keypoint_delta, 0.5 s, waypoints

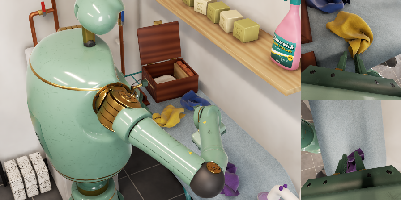R 199 1017 1150, 13 91 40, 82 -33 47, 23. L -18 1119 1461, 61 79 -7, -9 -2 -100, 24. Base. Camera 2016, -1 58 82, 100 1 0

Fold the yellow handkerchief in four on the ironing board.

R500500500 L493491499499499486502499515
